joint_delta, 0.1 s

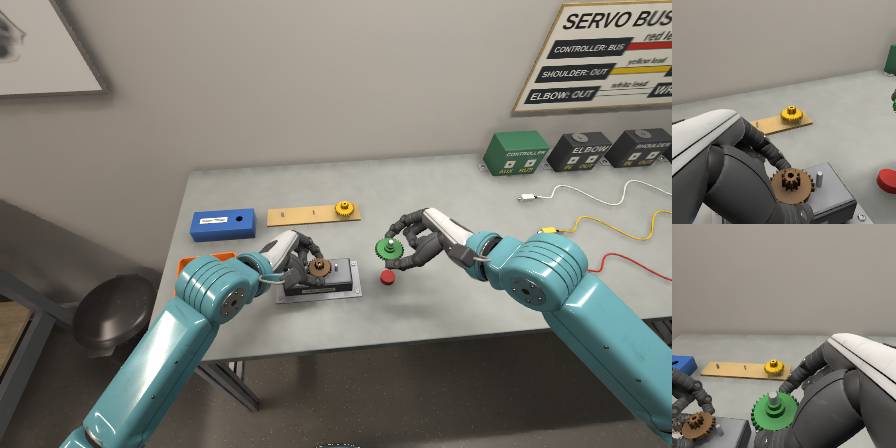R joints 8 37 -21 130 31 -55 66, 444 -125 886, 12 70 -71, 99 -16 0, 26, tips 14 20 124, 14 76 125, 6 45 63. L joints 16 13 -34 111 16 -59 52, 458 -1 818, 0 -61 -79, -100 -1 0, 21, tips 15 -22 124, 16 -72 125, 6 -44 69. Torso joints 286. Base. Camera 152 -7 1334, 62 -5 -79, -9 -100 0

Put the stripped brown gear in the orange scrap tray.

R500500500500500500500485t502519496i502481496m500500500 L511501503527506470502485t501486497i501515497m500500498 B500500500
